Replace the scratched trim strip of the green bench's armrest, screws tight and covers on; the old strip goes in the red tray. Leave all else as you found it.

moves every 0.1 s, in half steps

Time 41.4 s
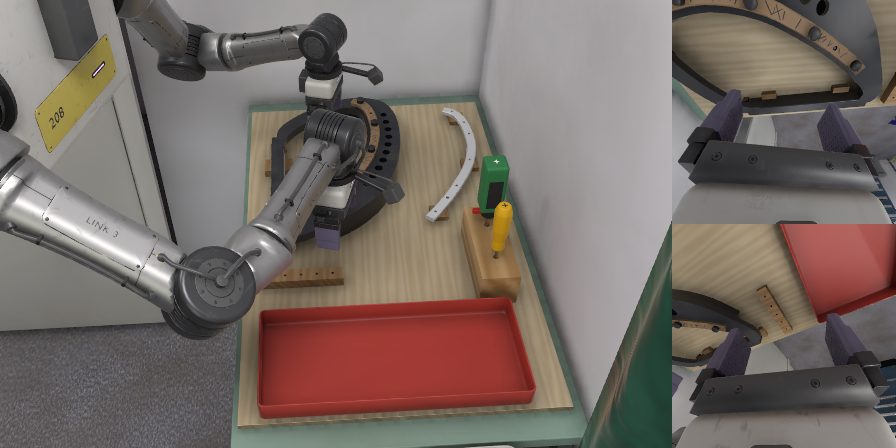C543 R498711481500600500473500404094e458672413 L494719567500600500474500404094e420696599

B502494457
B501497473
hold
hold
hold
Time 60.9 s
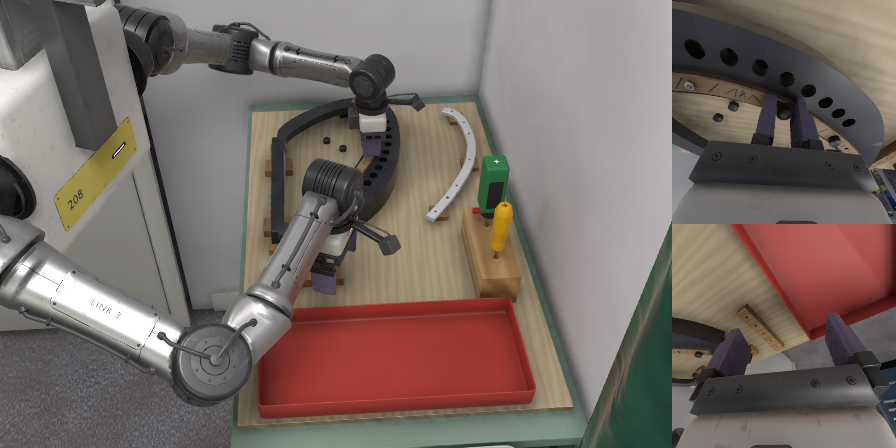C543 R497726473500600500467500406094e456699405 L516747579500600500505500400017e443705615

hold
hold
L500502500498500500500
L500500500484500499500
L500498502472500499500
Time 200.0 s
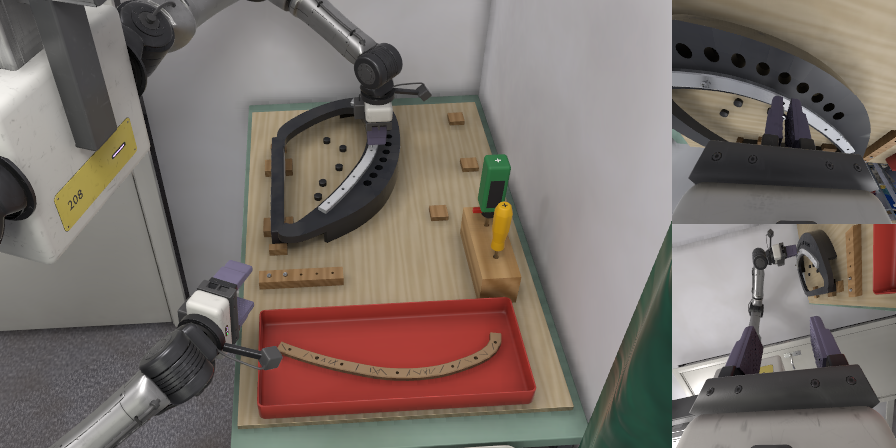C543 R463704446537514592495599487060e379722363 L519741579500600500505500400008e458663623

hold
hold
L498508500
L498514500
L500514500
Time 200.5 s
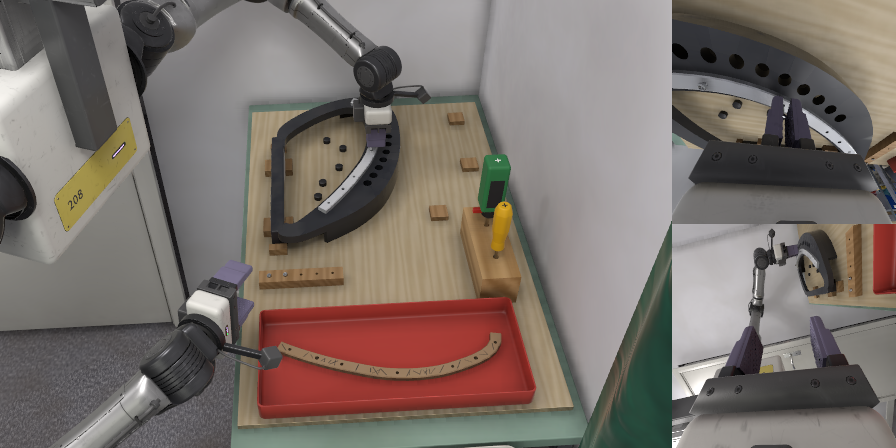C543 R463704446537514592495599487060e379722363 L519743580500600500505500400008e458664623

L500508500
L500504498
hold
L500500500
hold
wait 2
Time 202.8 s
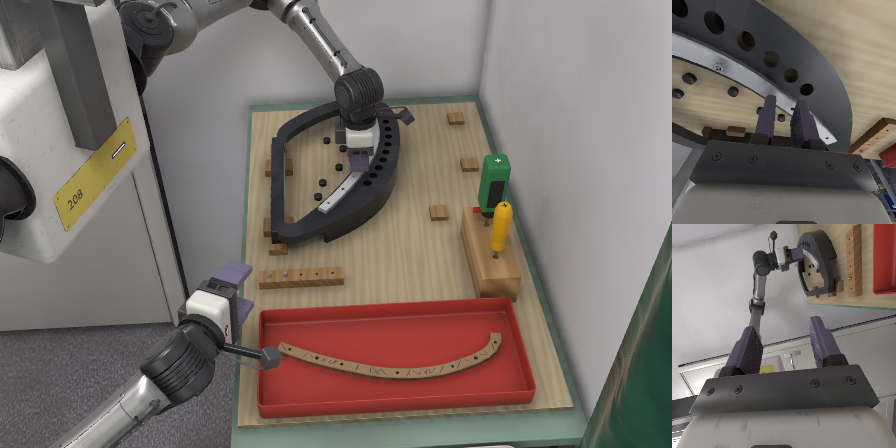C543 R463704446537514592495599487060e379721363 L508742559500600500505500400022e462667620

L452502411
L452502411
L452502411
L452502411e546536455
L452500411
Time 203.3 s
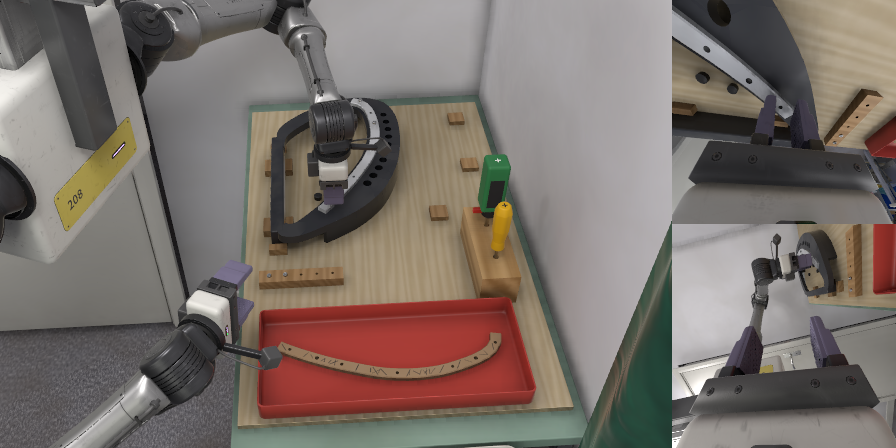C543 R463704446537514592495599487060e379722363 L495743534500600500505500400022e473677611

L452500411
L452502411
L452502413
L452504413
L456512415
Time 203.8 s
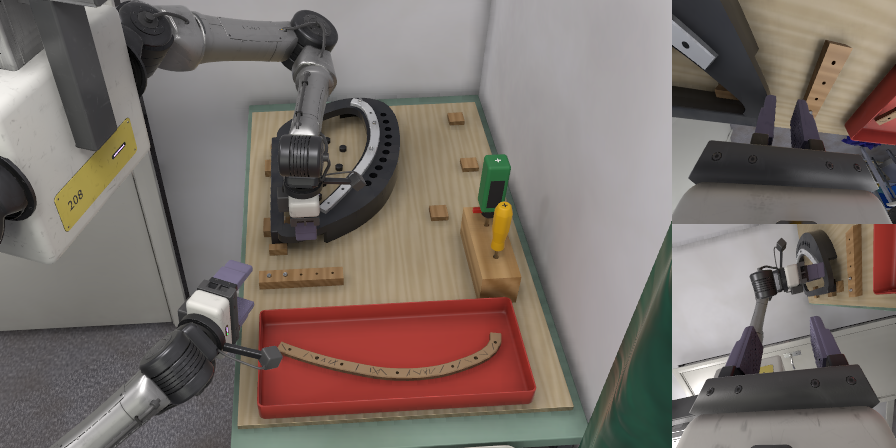C543 R463704446537514592495599487060e379722363 L482743510500600500505500400022e485691592

L459522422e528546420
L471534446
L484542473
L493530493
hold
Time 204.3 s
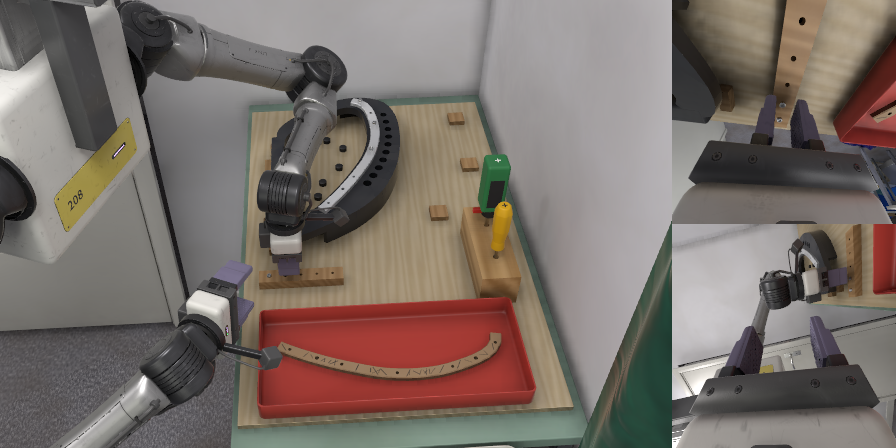C543 R463704446537514592495599487060e379722363 L475751498500600500505500400022e488700578

L502500500
hold
hold
hold
L500510500
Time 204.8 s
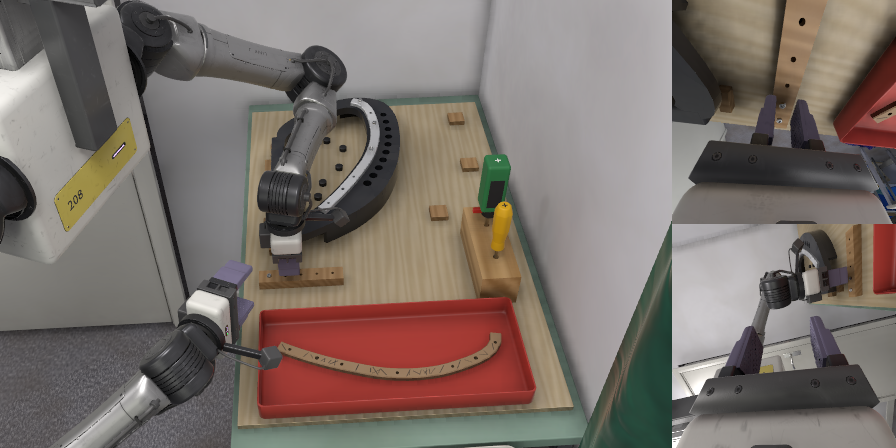C543 R463704446537514592495599487060e379722363 L475752498500600500505500400022e488700579

L500520500
L500524502
L500522502
hold
L500504500
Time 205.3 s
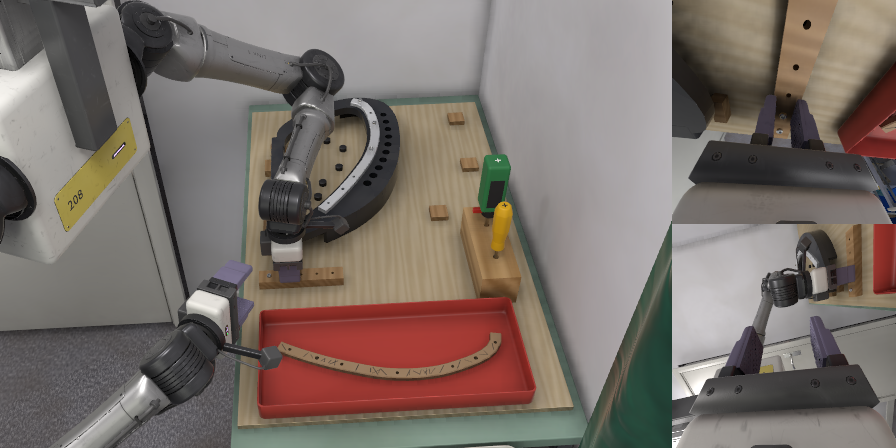C543 R463704446537514592495599487060e379722363 L475757498500600500505500400022e486702579

hold
L500500500500500500478
L500500500
hold
hold
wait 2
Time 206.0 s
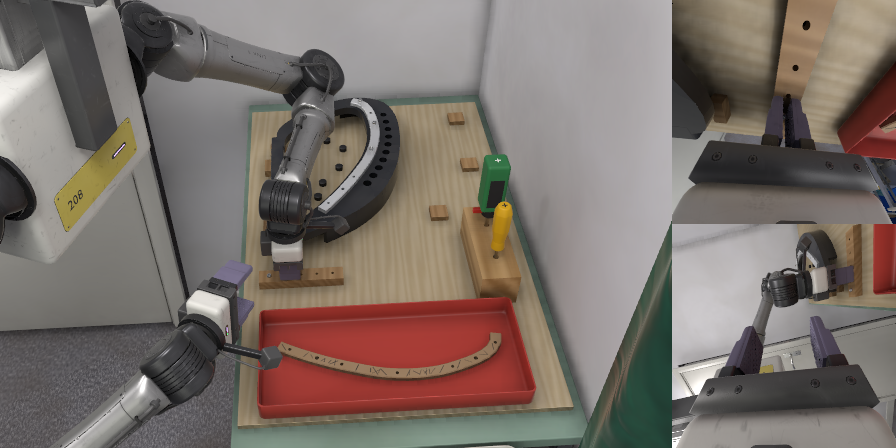C543 R463704446537514592495599487060e379722363 L475756498500600500505500400007e486702579

hold
hold
hold
hold
hold
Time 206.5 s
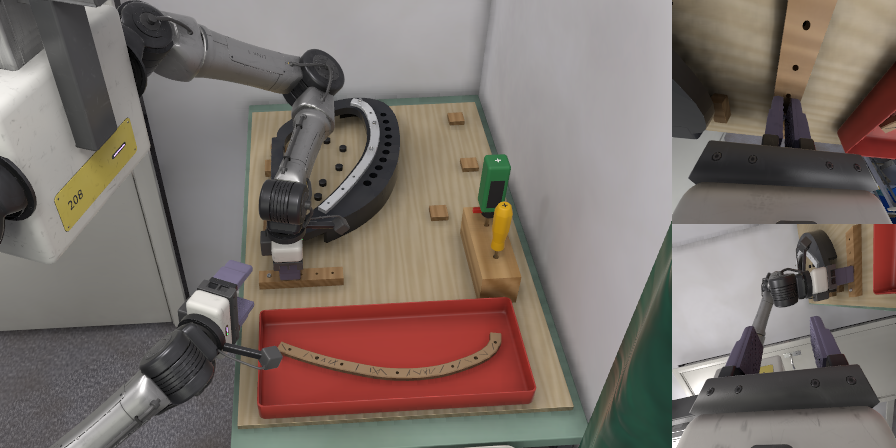C543 R463704446537514592495599487060e379722363 L475756498500600500505500400007e486702579

L500482500
L502460500
L503444505
L510442514
L523450542
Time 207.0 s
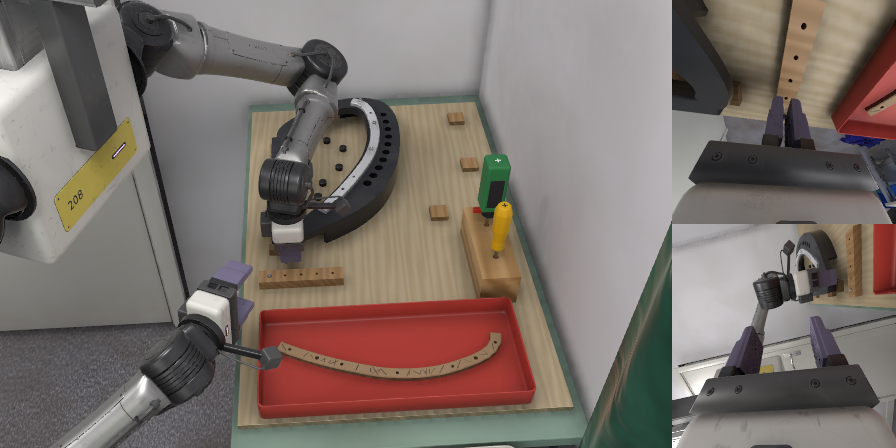C543 R463704446537514592495599487060e379722363 L477745500500600500505500400007e488698580

L539464571e485442575
L550482590
L553492594
L551498592
L551500592
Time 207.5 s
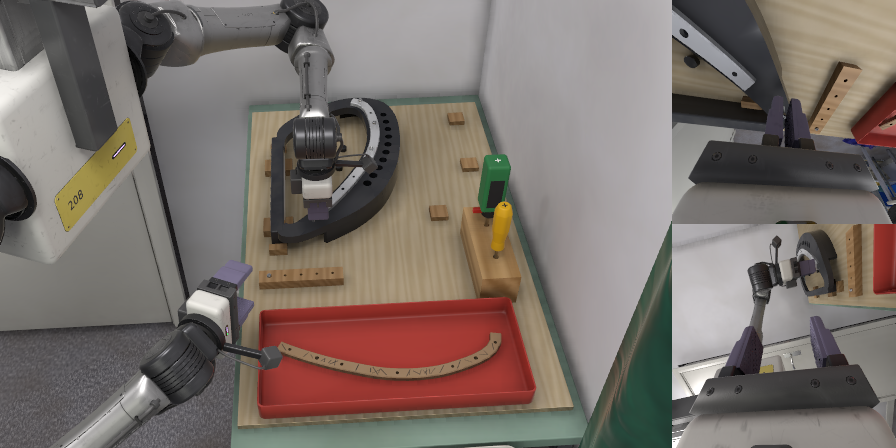C543 R463704446537514592495599487060e379722363 L490741525500600500505500400007e479683603

L553500592
L553498594
L553498594
L553498592
L548496585
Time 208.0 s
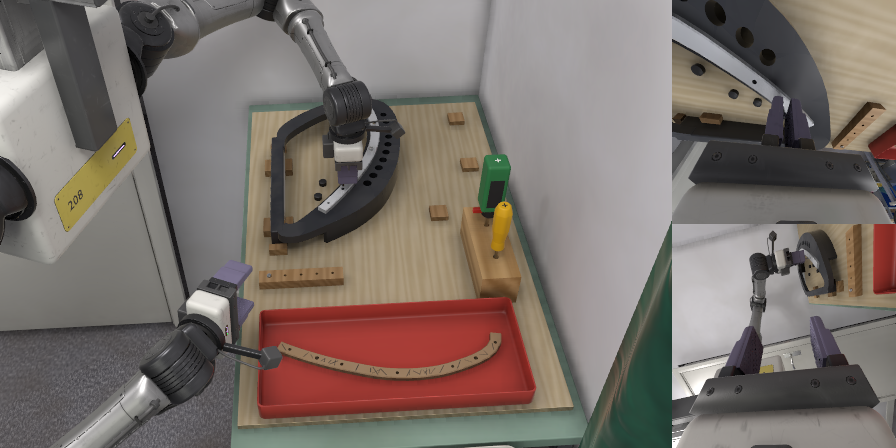C543 R463704446537514592495599487060e379722363 L505740550500600500505500400007e467671617

L543494572
L527500543
L510506514
L500508500
hold
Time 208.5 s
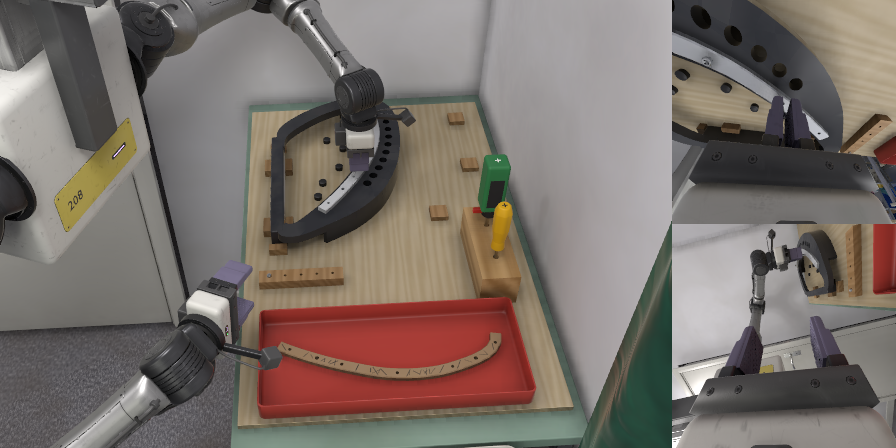C543 R463704446537514592495599487060e379722363 L509741558500600500505500400007e463668620

hold
hold
L498506500
L498512500
L498512500
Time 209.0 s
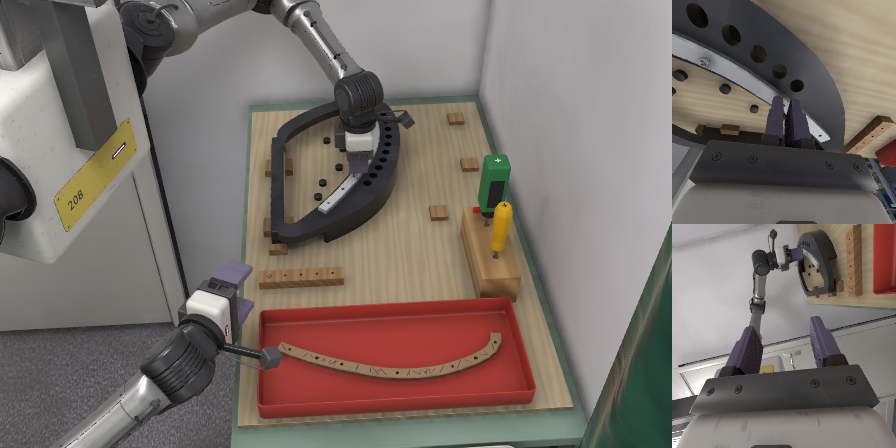C543 R463704446537514592495599487060e379722363 L509742558500600500505500400007e463668620

L500508500
hold
L500502500
hold
hold
L500508500
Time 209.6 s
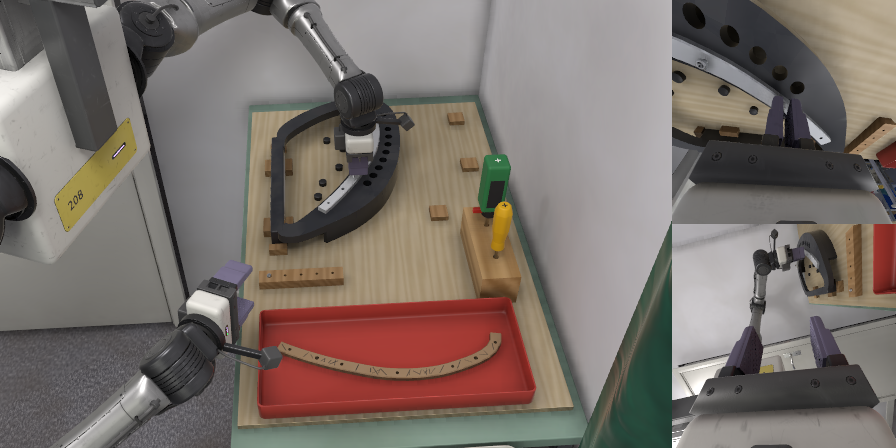C543 R463704446537514592495599487060e379722363 L509743558500600500505500400007e463669620

L500516500500500500515
L500512500
hold
L500502500
hold
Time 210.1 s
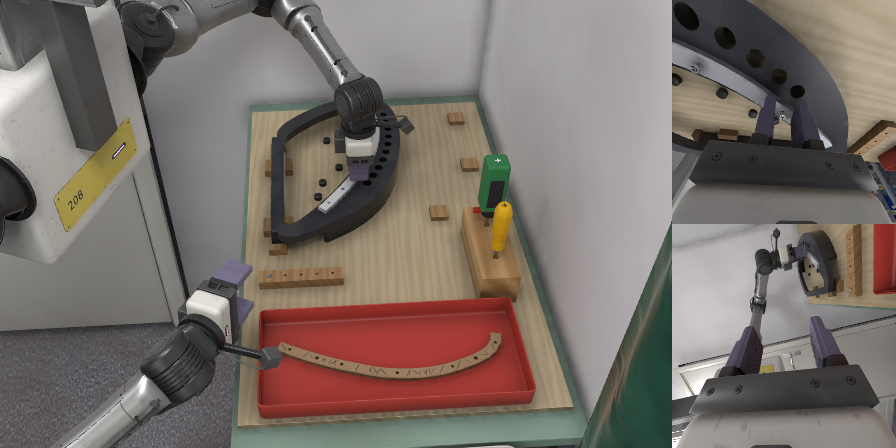C543 R463704446537514592495599487060e379722363 L509746558500600500505500400022e464670619

hold
hold
hold
L494486489
L482474475
L464482447e514502492
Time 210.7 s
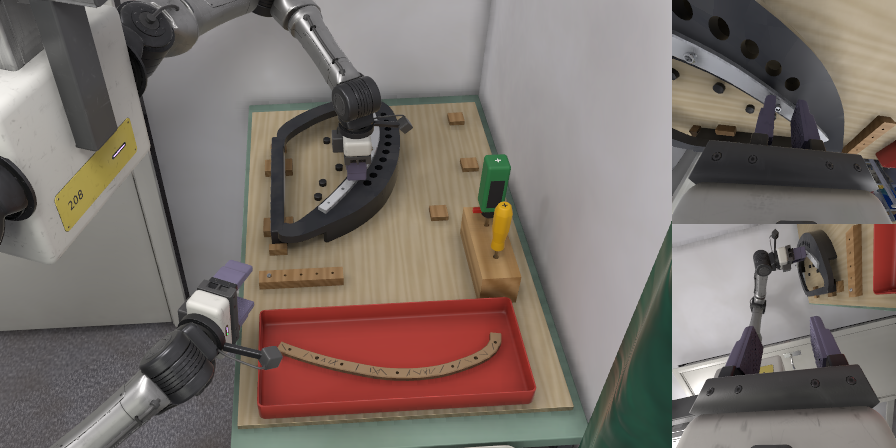C543 R463704446537514592495599487060e379722363 L507743555500600500505500400022e464670619

L450496425e528516478
L442502413
L440502413
L441502415
L441502415
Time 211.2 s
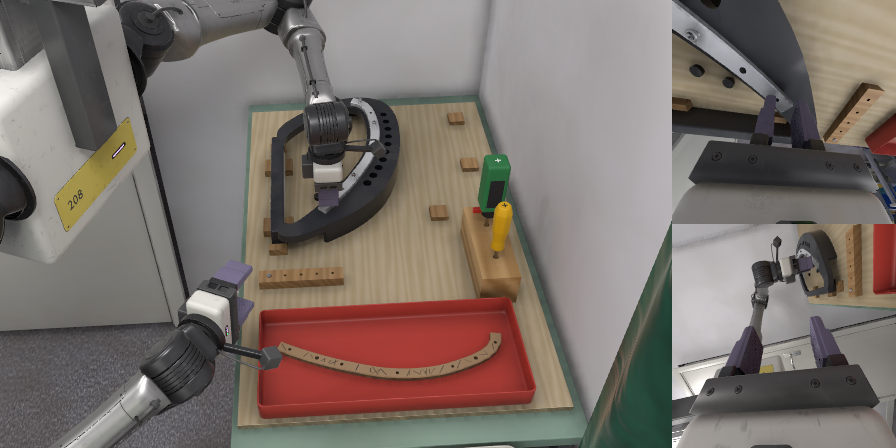C543 R463704446537514592495599487060e379722363 L492743533500600500505500400022e473678610

L441502415
L439502415
L439502415e546550423
L441502415
L447508418
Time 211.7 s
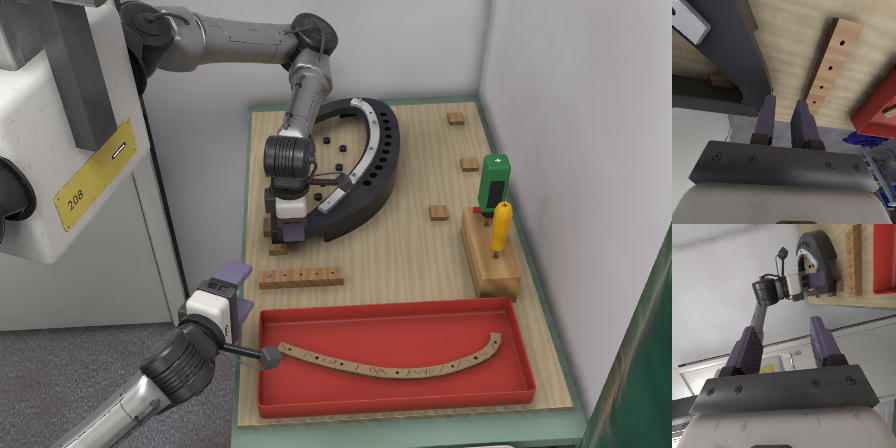C543 R463704446537514592495599487060e379722363 L476743510500600500505500400022e485692591

L450520425
L462536447
L480544472
L491530490
hold
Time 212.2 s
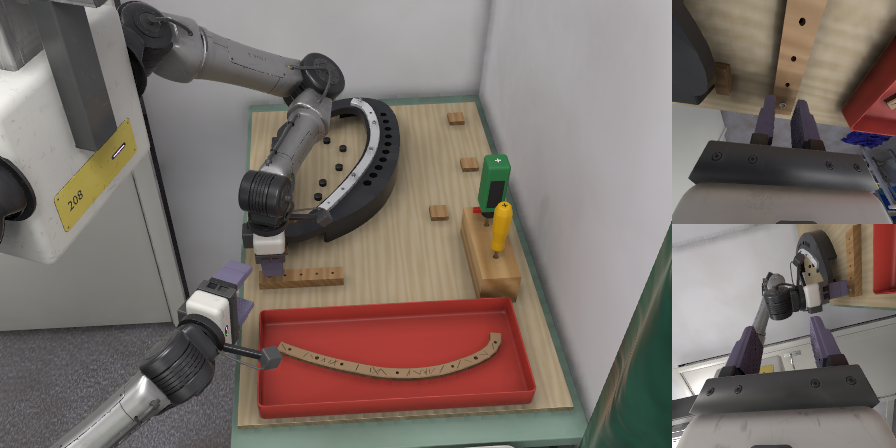C543 R463704446537514592495599487060e379722363 L468751498500600500505500400022e487703577

hold
hold
L502510500
L502520502
L500526502
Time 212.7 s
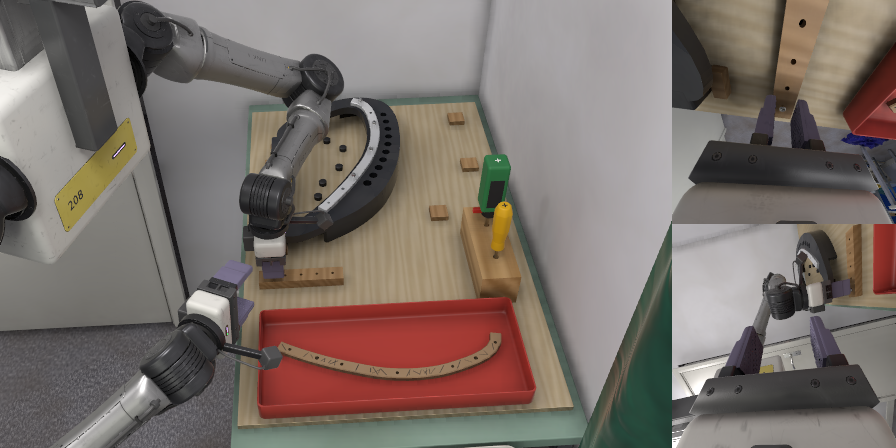C543 R463704446537514592495599487060e379722363 L468753498500600500505500400022e486704577

L500522500
L500514500
hold
hold
L500500500500500500478
hold
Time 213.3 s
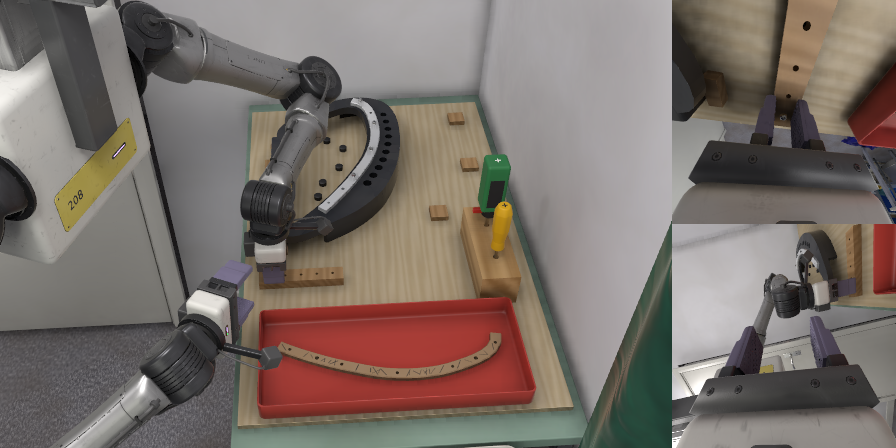C543 R463704446537514592495599487060e379722363 L468757498500600500505500400022e485705578

hold
hold
hold
hold
hold
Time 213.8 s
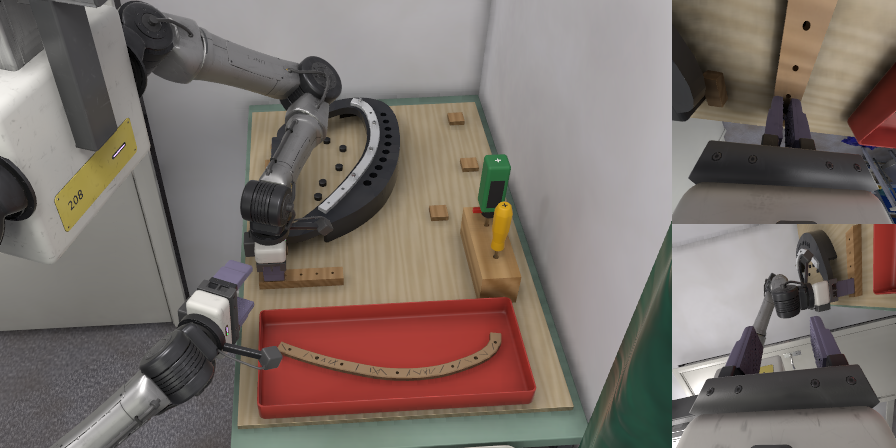C543 R463704446537514592495599487060e379722363 L468757498500600500505500400008e485705578

hold
hold
hold
L500496500
L500480500
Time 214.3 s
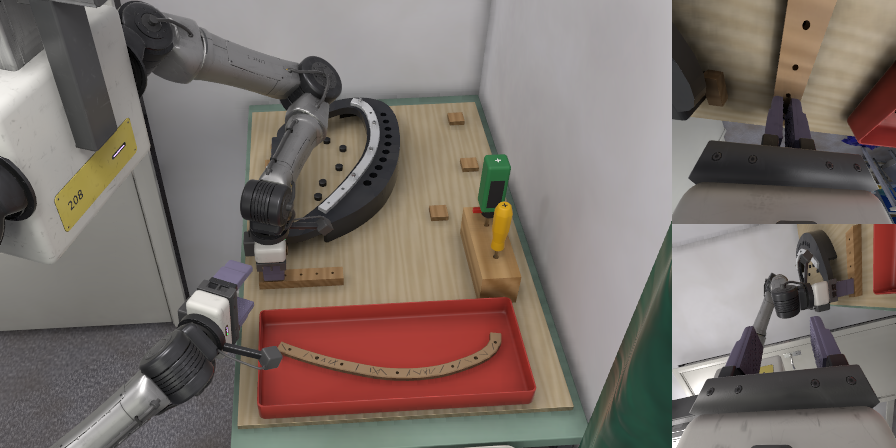C543 R463704446537514592495599487060e379722363 L468756498500600500505500400007e485705578

L502462500e514480498
L504450503
L507448509
L521452532
L539460557
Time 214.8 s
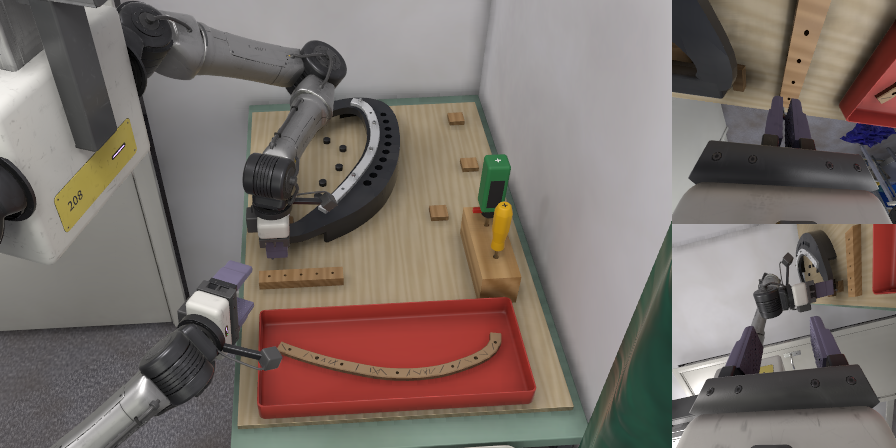C543 R463704446537514592495599487060e379722363 L471743502500600500505500400007e488698581

L550476573
L554490578
L556498578
L555498580
L555498580
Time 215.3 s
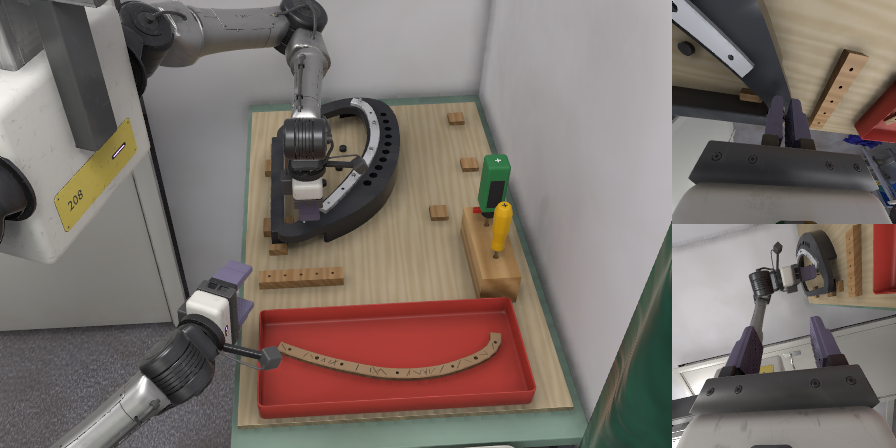C543 R463704446537514592495599487060e379722363 L486740524500600500505500400007e479684603

L556498578
L547494569
L539490555
L523500530
L509510510
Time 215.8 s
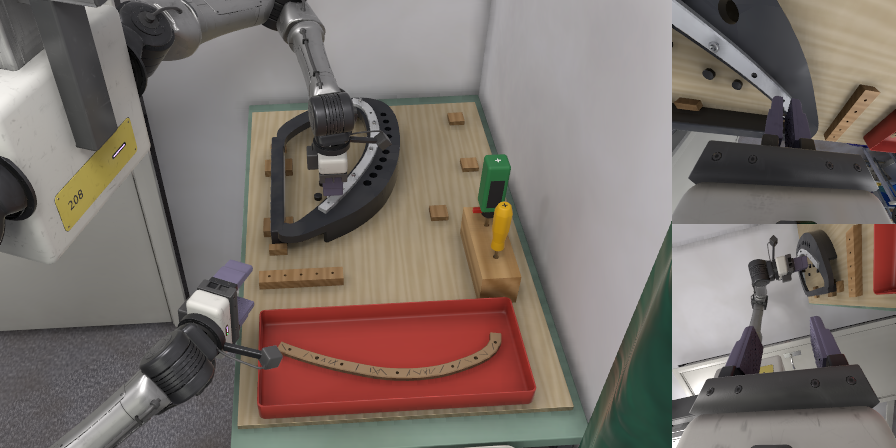C543 R463704447537514592495599487060e379722363 L496740538500600500505500400007e470675613

L500510500
hold
hold
L500500500
hold
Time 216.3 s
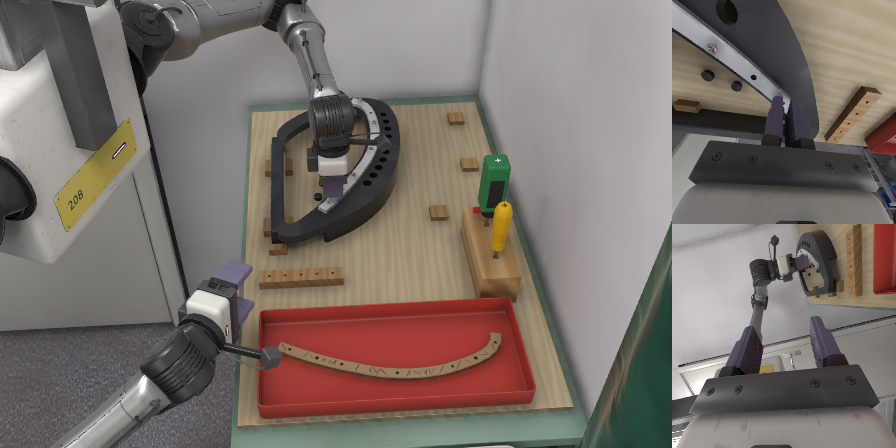C543 R463704446537514592495599487060e379722363 L496741538500600500505500400007e470675613

L500506498e504496499
L500512500
L500512500
L500510500
hold
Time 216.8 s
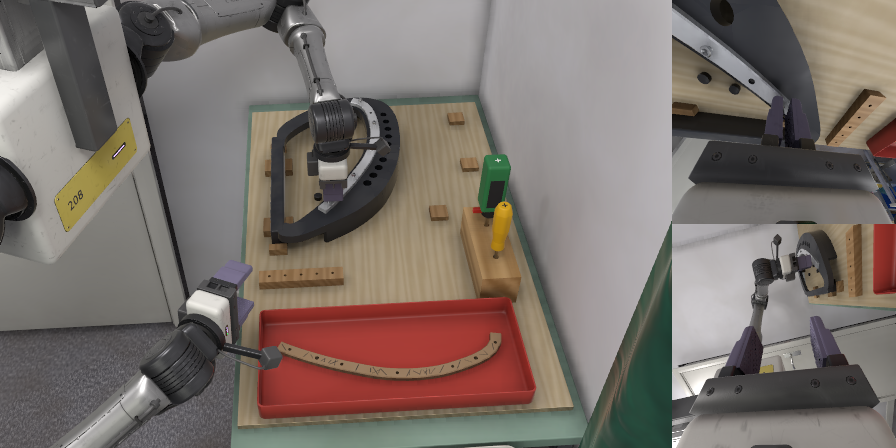C543 R463704446537514592495599487060e379722363 L496743538500600500505500400007e471676613

hold
L500500500
hold
L500502500
L500508500
L500516500500500500514
L500512500
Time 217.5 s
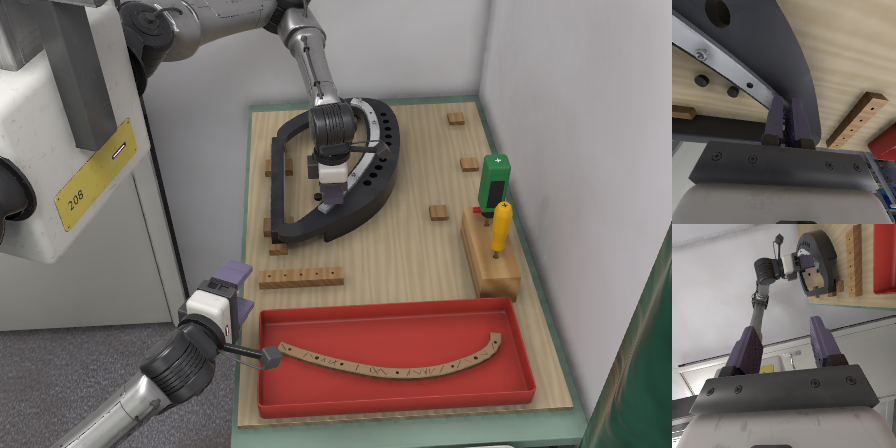C543 R463704446537514592495599487060e379722363 L496746538500600500505500400007e471676612

hold
hold
hold
hold
hold
hold
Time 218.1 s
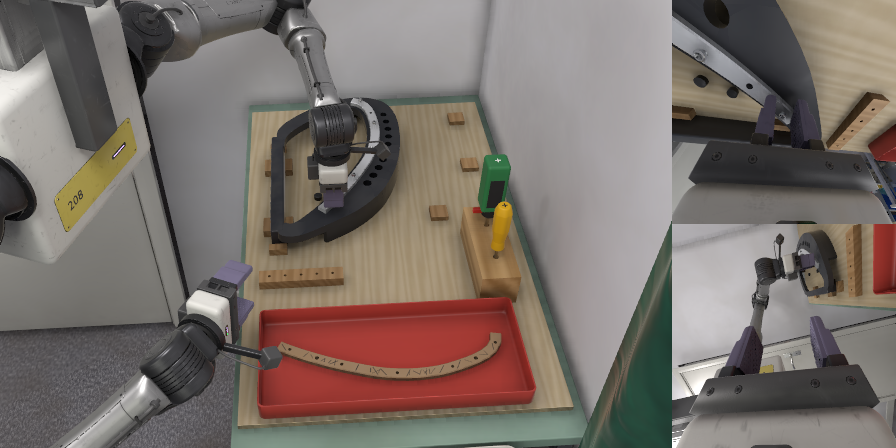C543 R463704446537514592495599487060e379722363 L496746538500600500505500400021e471677612

L504476499
L511450496500500500540
L538438490500500500540
L566438483500500500540
L581436477500500500540
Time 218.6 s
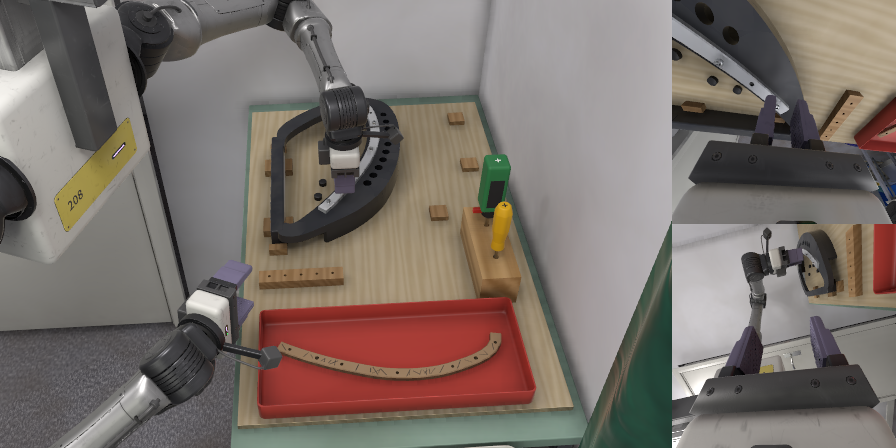C543 R463704447537514592495599487060e379722363 L504734536500600500505500400021e474674611

L583438476500500500540
L583438478500500500540
L581440477e541488460
L581438477e542484458
L583440478e542484454
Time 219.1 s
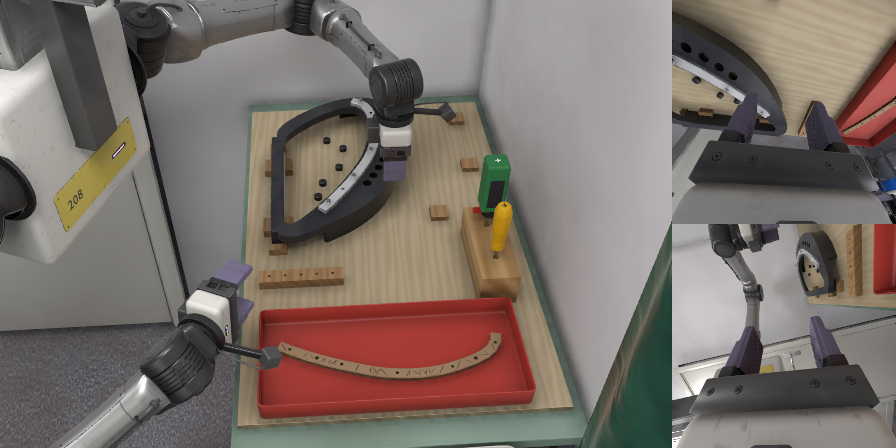C543 R463704446537514592495599487060e379722363 L526717530499600500505500400063e485671600

L583442478
L585444476
L590454475
L594466473
L596480474
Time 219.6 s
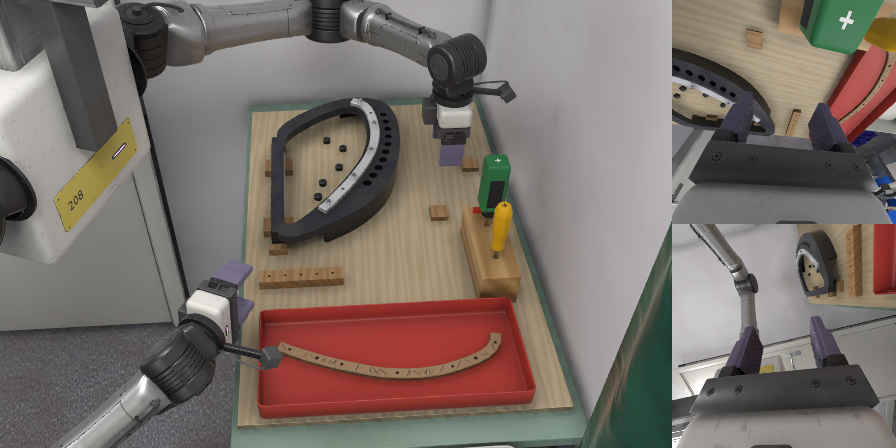C543 R463704446537514592495599487060e379722363 L550703523499600500505500400069e497668584

L596490474
L585498476
L568502481
L538504490
hold
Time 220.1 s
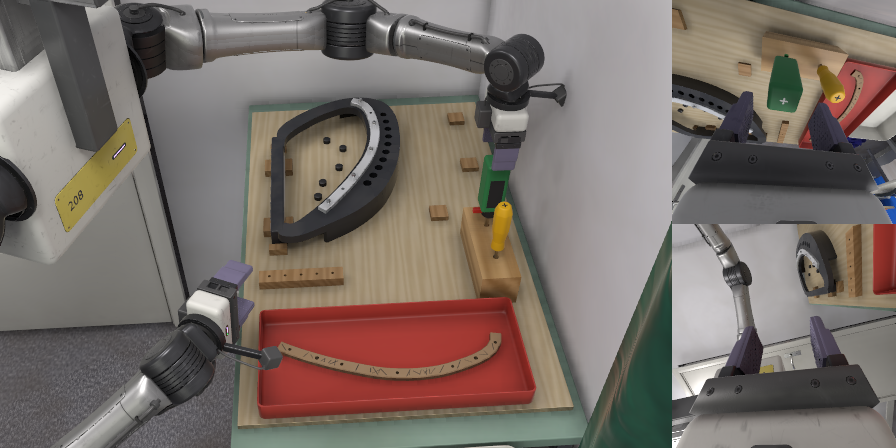C543 R463704446537514592495599487060e379722363 L570702517499600500505500400069e505666566

hold
hold
L500502500
hold
L500502500
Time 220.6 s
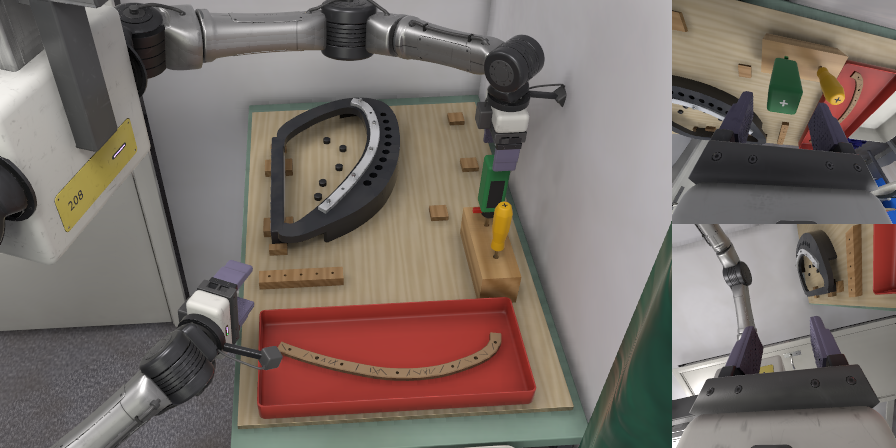C543 R463704446537514592495599487060e379722363 L570702518500600500505500400069e505666566

hold
hold
hold
L500514500498498502500e500498502
L500528500497498504474
L500536502498500502500
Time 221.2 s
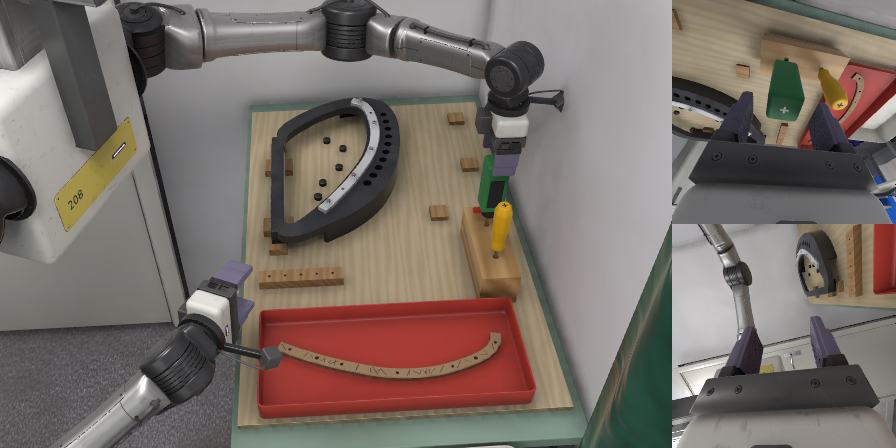C543 R463704446537514592495599487060e379722363 L570706518498600499506499400069e504666566

L500542500
L500548500
L500550498
L500544498
L498532500
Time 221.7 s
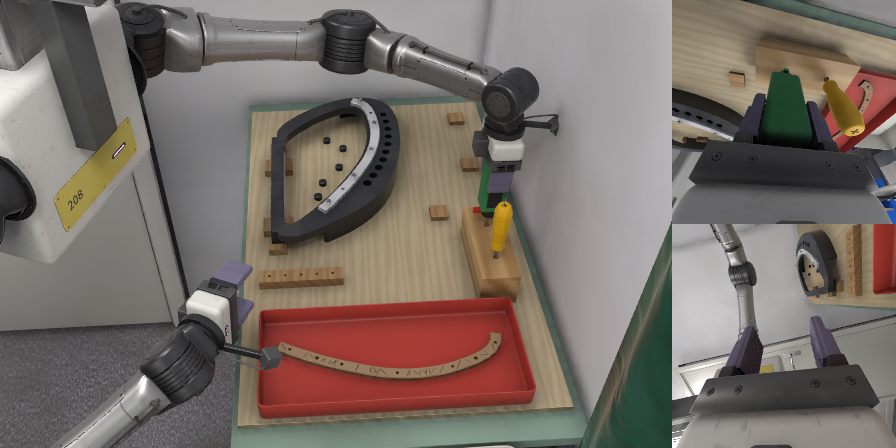C543 R463704446537514592495599487060e379722363 L570718518498600498506498400043e504672565

L498522500
L500514500
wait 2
L500500500500500500460
L500500500500500500460
L500500500500500500460
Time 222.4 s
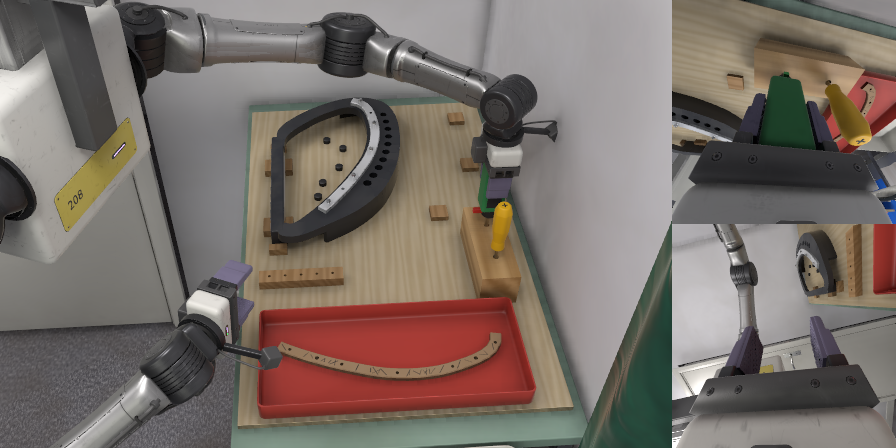C543 R463704446537514592495599487060e379722363 L570721518499600498506498400043e503674565

hold
L500500500500500500460
L500500500500500500490
L500500500500500500490
L500500500500500500490
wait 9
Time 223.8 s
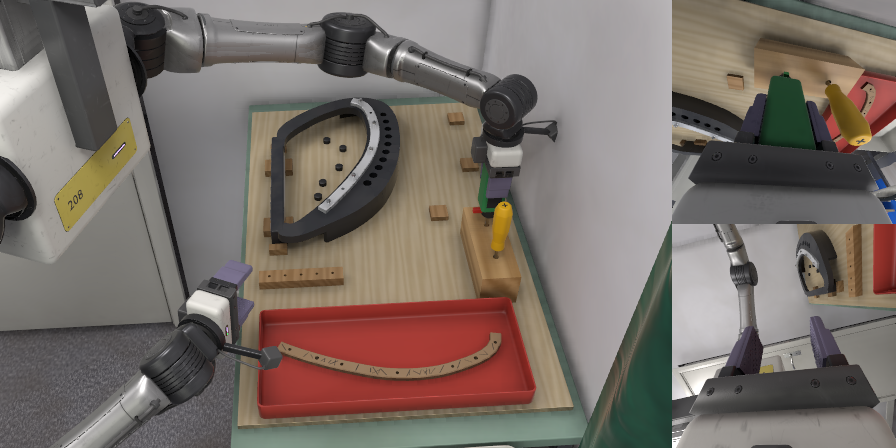C543 R463704446537514592495599487060e379722363 L570721518499600498506498400042e503674565

L500480502
L500460502
L502442502
L502432502
L502436502
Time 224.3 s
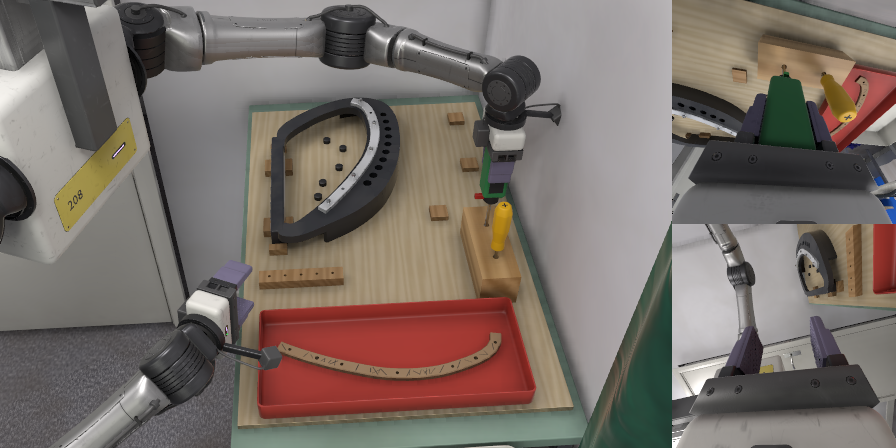C543 R463704446537514592495599487060e379722363 L570710518499600498506498400042e504669566

L500448502
L489452502e500476510
L471454505e493476531
L440470516
L412488526
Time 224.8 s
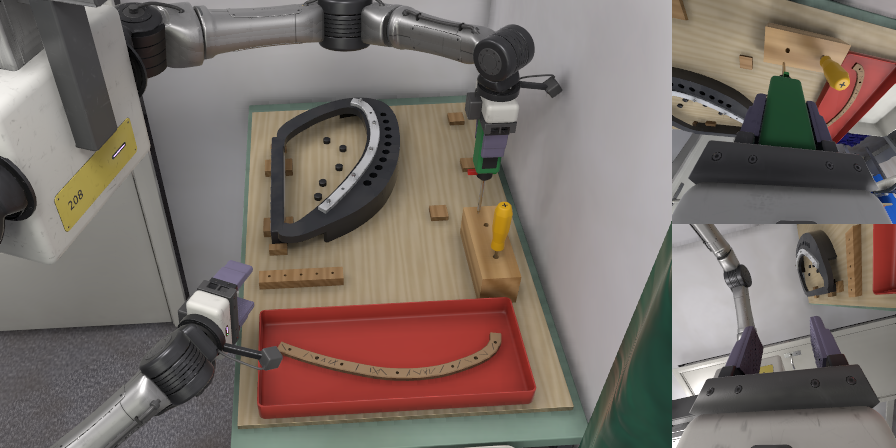C543 R463704446537514592495599487060e379722363 L563698520499600498506498400042e502664573

L396500529
L394500529
L396500527502500500500
L398498527
L396500527e454492565
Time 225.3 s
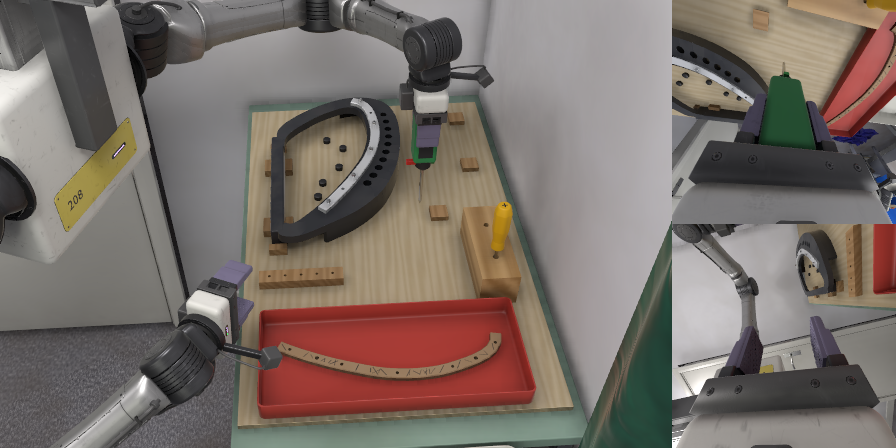C543 R463704446537514592495599487060e379722363 L535698527500600499505499400042e491666594

L396500529
L396498529
L396498527
L396500527
L402502526
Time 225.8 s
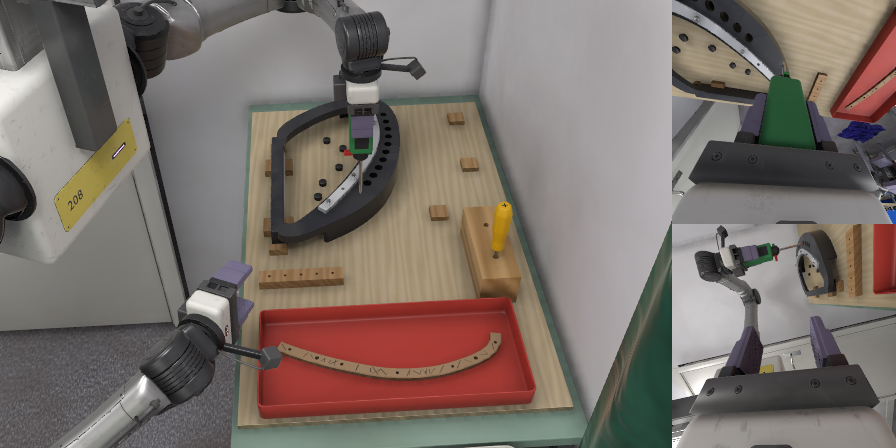C543 R463704446537514592495599487060e379722363 L507698534500600499505499400042e477663610

L419510523502500500500
L440518516
L468512507
hold
hold
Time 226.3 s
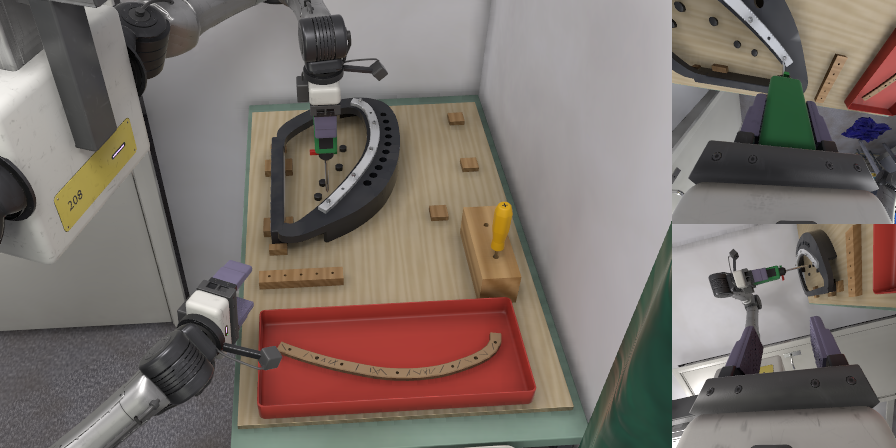C543 R463704446537514592495599487060e379722363 L493701538500600500505500400042e470662616

hold
L500514500
L502528498
L502526498
L500516500
